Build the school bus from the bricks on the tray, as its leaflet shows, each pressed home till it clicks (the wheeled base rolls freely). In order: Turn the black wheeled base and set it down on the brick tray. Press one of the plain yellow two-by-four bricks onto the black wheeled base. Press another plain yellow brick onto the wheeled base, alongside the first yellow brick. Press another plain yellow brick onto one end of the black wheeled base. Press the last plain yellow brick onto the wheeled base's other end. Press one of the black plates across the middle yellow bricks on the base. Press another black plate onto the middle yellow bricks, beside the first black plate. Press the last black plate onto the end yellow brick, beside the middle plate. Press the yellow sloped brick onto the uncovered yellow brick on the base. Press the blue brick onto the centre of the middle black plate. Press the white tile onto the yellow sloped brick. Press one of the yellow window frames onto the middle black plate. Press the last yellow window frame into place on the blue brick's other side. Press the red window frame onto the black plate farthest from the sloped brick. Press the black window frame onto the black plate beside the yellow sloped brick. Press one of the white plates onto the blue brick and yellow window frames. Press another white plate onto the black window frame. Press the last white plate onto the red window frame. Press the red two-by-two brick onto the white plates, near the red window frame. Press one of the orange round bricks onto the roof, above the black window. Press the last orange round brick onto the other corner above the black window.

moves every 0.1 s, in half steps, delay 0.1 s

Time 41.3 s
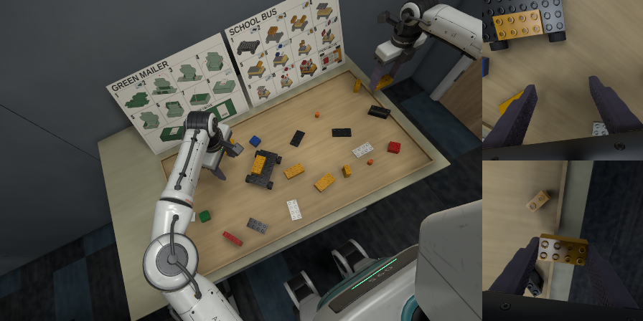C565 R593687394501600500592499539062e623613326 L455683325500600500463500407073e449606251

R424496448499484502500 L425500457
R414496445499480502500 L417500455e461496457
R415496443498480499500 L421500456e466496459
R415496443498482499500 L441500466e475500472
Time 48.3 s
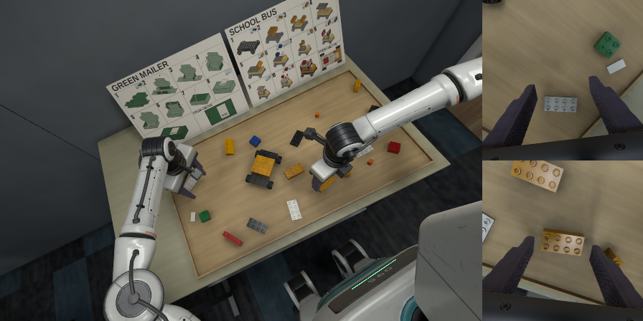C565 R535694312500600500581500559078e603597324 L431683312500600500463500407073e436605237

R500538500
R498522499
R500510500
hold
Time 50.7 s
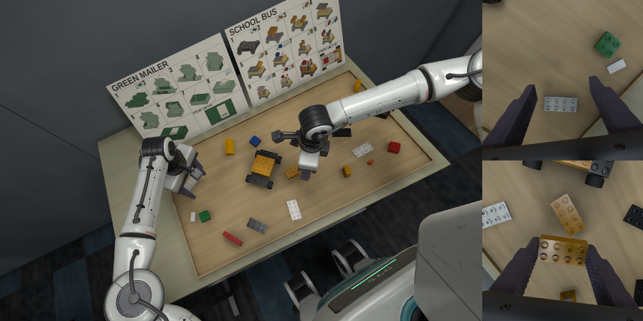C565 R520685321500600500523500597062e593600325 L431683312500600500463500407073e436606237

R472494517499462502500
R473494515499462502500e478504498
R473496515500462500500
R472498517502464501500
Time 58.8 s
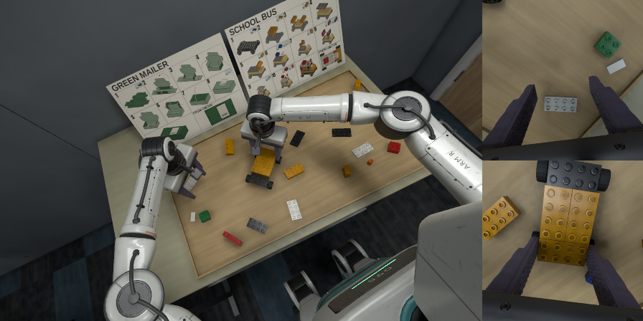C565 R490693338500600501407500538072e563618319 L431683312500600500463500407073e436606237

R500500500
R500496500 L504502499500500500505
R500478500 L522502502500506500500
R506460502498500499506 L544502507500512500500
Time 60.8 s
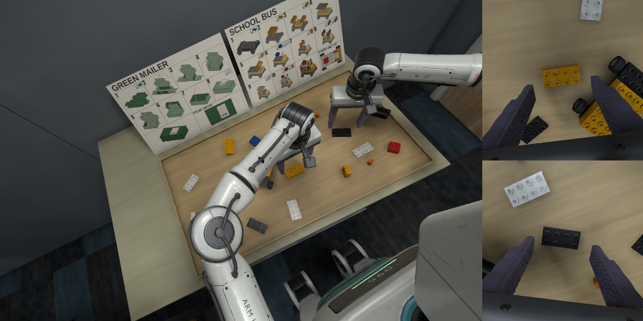C565 R557689358499600500400499510078e624614326 L511685324500600500409500460078e469605263

hold
hold
L499520502
L498542501e502516507
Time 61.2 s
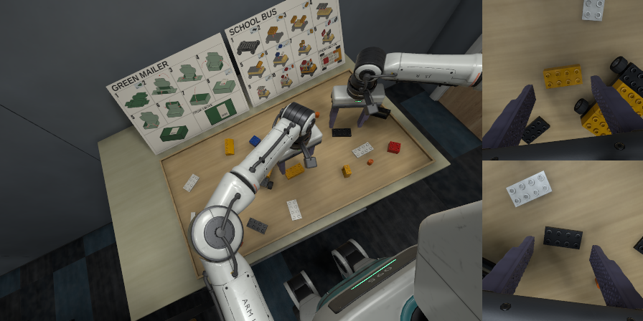C565 R557689357500600500400500510078e625614326 L512686324500600500409500459078e469605263

L498558499e503522509
L500560500
L500546500
L500528500
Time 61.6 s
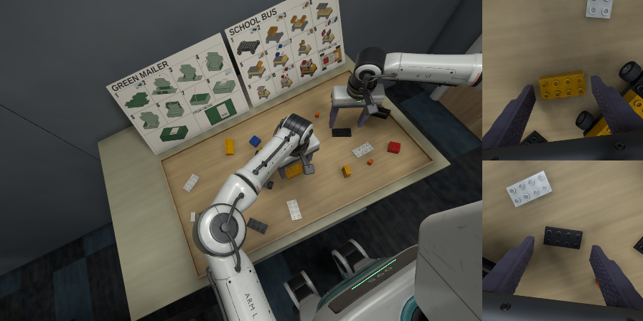C565 R557689358500600500400500510078e625614326 L511698324500600500409500459078e469610265

L498512499
L500504500
hold
L500500500500500500460
L500500500500500500460
L500500500500500500460
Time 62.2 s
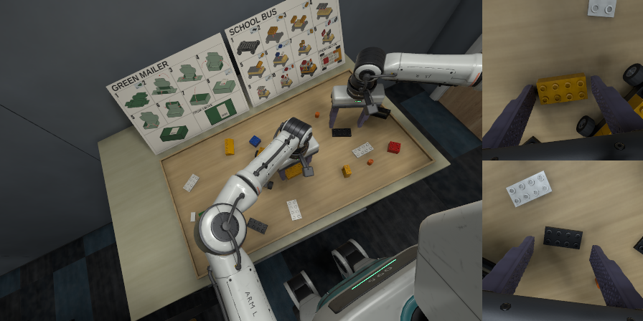C565 R557689357500600500400500510078e625614326 L511701324500600500409500459078e469612265

hold
L500500500500500500460
L500500500500500500490
L500496500500500500490
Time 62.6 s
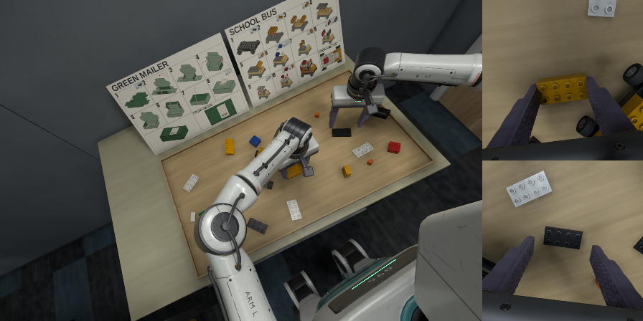C565 R557689357500600500400500510078e625614326 L511701324500600500409500459062e469612265

L500476500500500500490
L500452500
L500434500e501462490
L496430499500502500500
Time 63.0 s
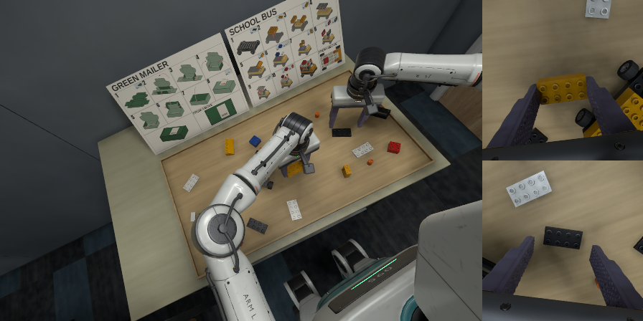C565 R557689357500600500400500510078e625614326 L511693324500600500409501459062e469609264

L483448495499512502500
L467470490500526500500
L457486489500534500500
L453496490500536500500
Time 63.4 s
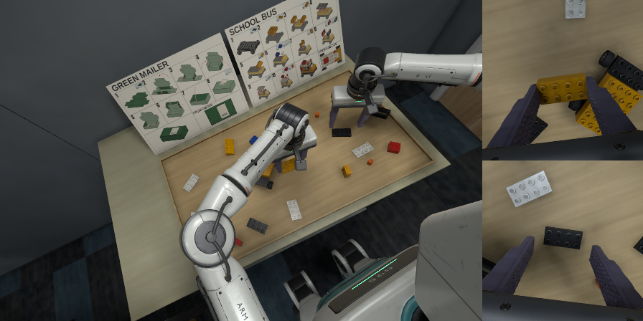C565 R557689358500600500400500510078e625614326 L506683322500600501404500472062e466603261

L451502488498536499500
L451502488498536501500e470502483
L451502488499538502500e470500481
L451500488500538500500e467502478
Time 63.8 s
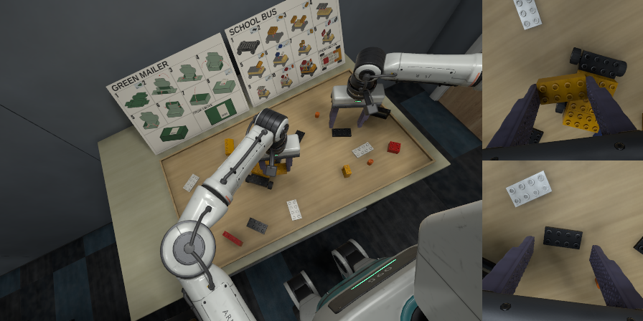C565 R557689357500600500400500510078e625614326 L495683320500600500400500500062e458604257

L453502488500536500500
L455502489500534500500
L463502491499528502500
L471500493499522502500
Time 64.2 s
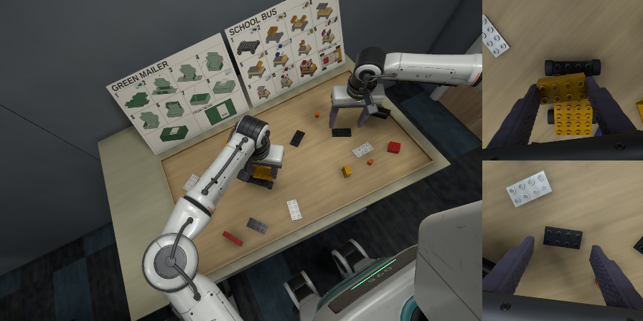C565 R557689357500600500400500510078e625614326 L485684317500600500404500527062e451605252

R500500500 L481500494500516500500
L488500497500508500500
L494500500500504500500
hold
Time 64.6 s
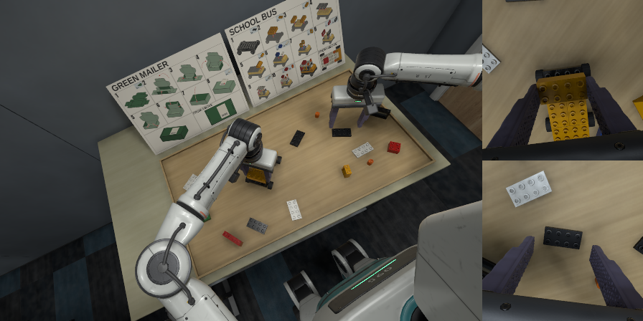C565 R557688357500600500400500510078e625614326 L481684316500600500407500537062e448606250

L500500500
hold
L500504500
L500522500
L501540498501500498500
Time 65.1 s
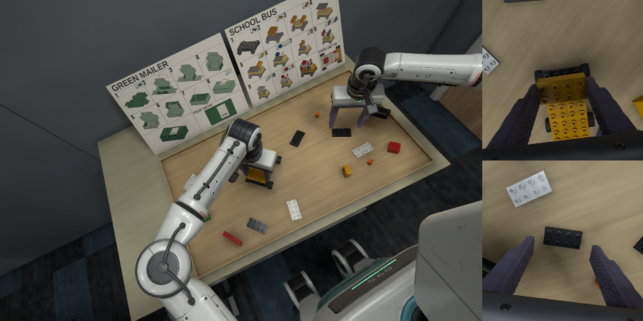C565 R557688357500600500400500510078e625614326 L481685316500600500407500537062e447606250

L500536500e498510501
L499522502e501504502
L501512502
L502512501
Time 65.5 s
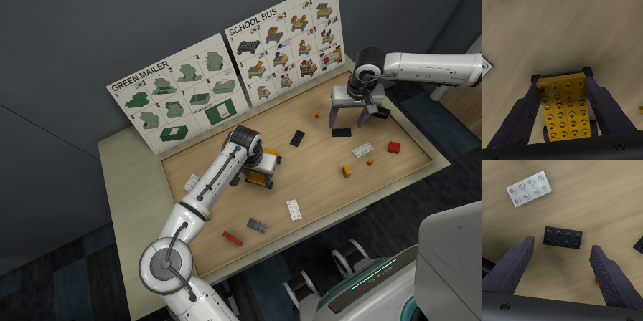C565 R557689357500600500400500510078e625614326 L481691316501600500407501537062e447609251

hold
hold
hold
L501522498
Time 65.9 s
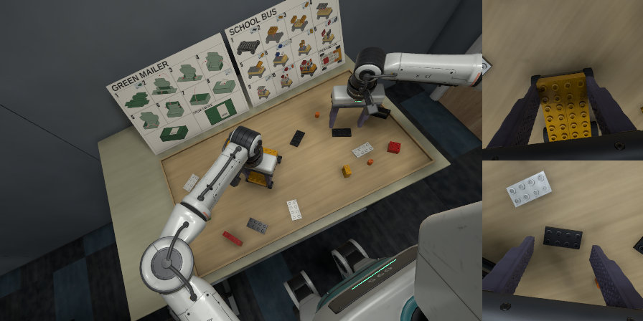C565 R557688357500600500400500510078e625614326 L481692317501600501407500537062e447610251

L501536498
L497538495
hold
hold
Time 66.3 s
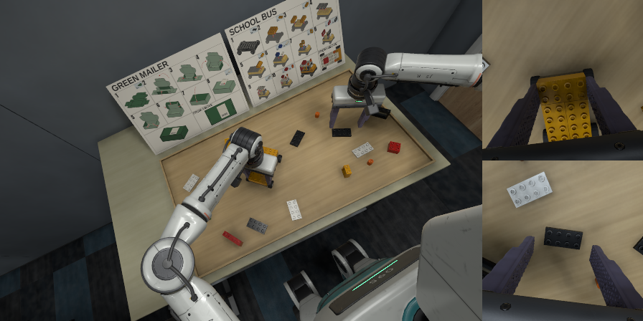C565 R557688357500600500400500510078e625614326 L482693317501600502407500537062e447610251

hold
R497520503
R497540503
R499552502
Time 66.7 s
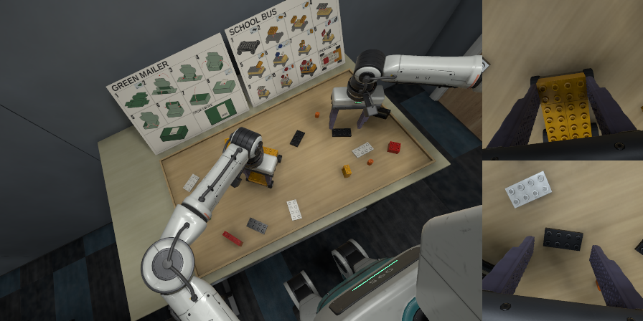C565 R557691357500600500400500510078e625615326 L482693317501600502407500537062e447611251

R499554502501500498491 L498530493498500501510
R499542502 L498516493498500501506
R498526501 L497502495
L499500498498500499500
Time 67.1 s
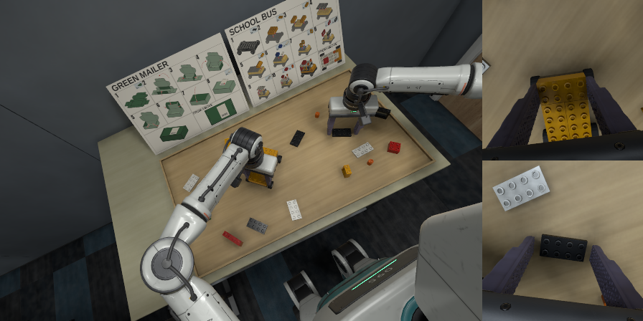C565 R557701357501600500400501510078e624619327 L481693317500600501407500537068e447610251

R500500500
hold
L500498500500500500505
hold
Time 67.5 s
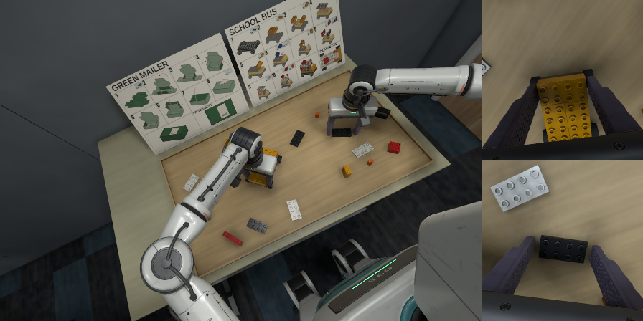C565 R557702357501600500400501510077e624620327 L481693317500600501407500537068e447610251

R500502500500500500460
R500502500500500500460
R500502500500500500490
R500502500500500500490
R500498500500500500490 L500498500
R500480500 L500480500
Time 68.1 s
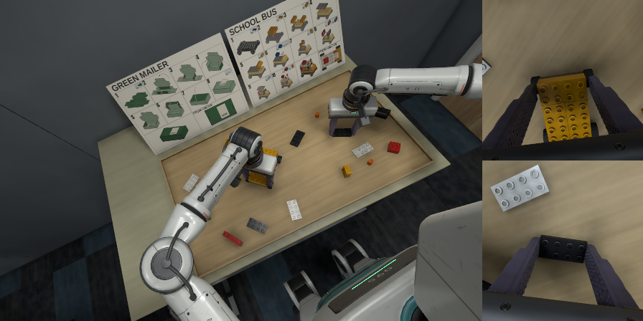C565 R557702357501600500400501510063e624620327 L481692316500600501407500537073e447610251

R500458500499502502500 L501462502
R503448497500512500500 L511460518499500502500
R511450493500524500500e511474493 L525470536e540488528
R513462491500532500500 L533482549e553496539
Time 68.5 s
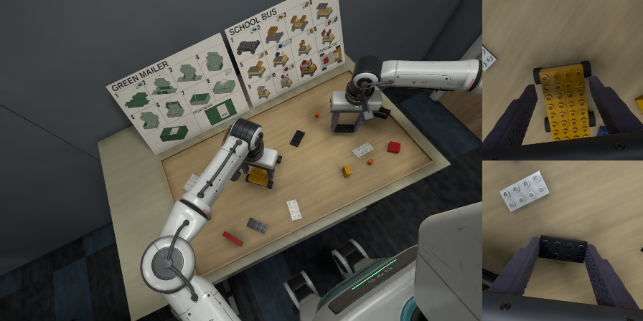C565 R557693357500600500401500516063e625617326 L483685319500600500407500537073e449608252

R514476489498536499500 L535492552500500500500e557508542
R514486489498536499500 L528498540e545510532
R514490489500536500500 L517498526
R512488487500536500500 L509500513
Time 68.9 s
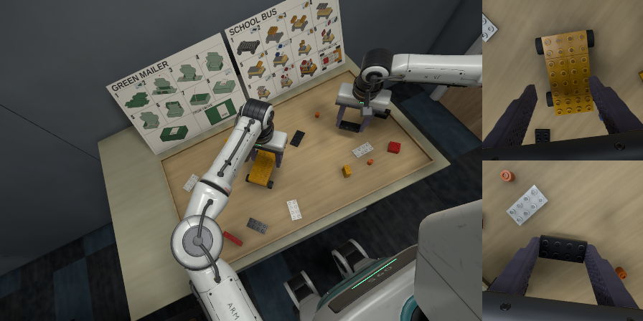C565 R561688355500600500409500542063e628613325 L490683329500600500407500537073e460609260

R512488487500536500500
R514490489500536500500
R514490489500536500500
R514490489500536500500
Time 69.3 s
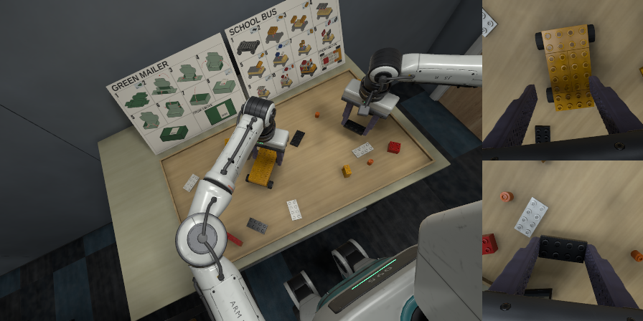C565 R563685352500600500425500566063e632613323 L490683330500600500407500537073e462609261

R512490489498534499500
R509492492498526499500
R506494495500516500500
R503498497500508500500
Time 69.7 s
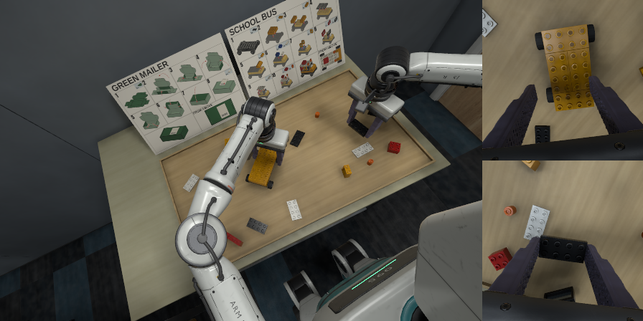C565 R566683350500600500442500581063e635612322 L490683330500600500407500537073e462609261

hold
hold
B500500501
B500500507
B500500519
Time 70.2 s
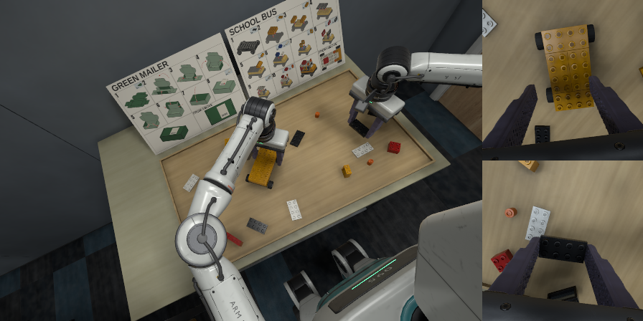C565 R566683350500600499444501583063e635612322 L490683330500600500407500537073e462609261

L498500499 B500500533
L496500499 B500500545
R498500499 B500500556
B500500564
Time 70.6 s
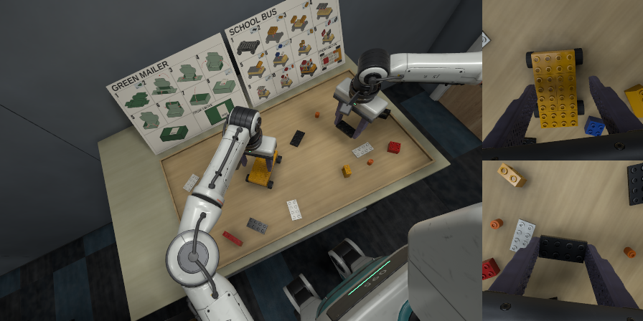C565 R553683350500600499436501577063e625612328 L479683323500600500404500528073e457609252

R498500499 L499500498 B500500569
R498500499502500501500 B500500572
B500500572
B500500570
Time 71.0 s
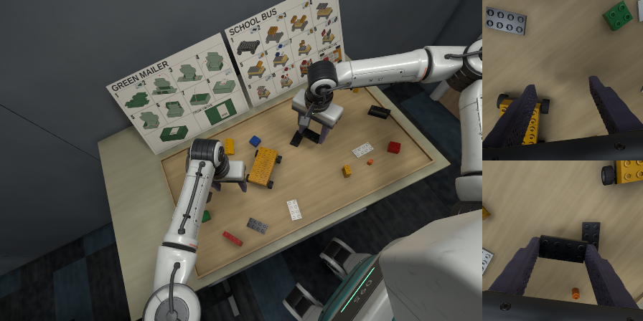C565 R524683346500600500421500562063e598612340 L458683304500600500400500507073e451609230

B500500565
B500500557
B500500547
L501500502 B500500536
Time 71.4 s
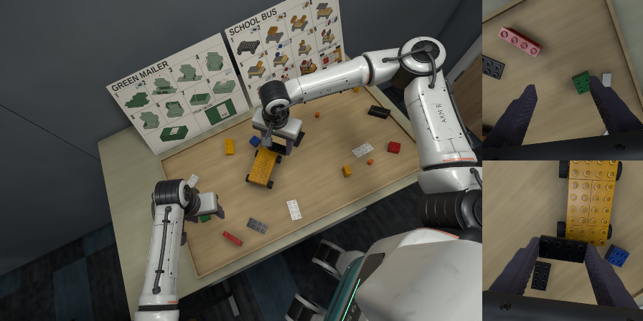C565 R497683337500600500411500545063e572612346 L441683283500600500401500487073e450609208

R501500502 B500500523
B500500510
R503500503 L501500502
hold
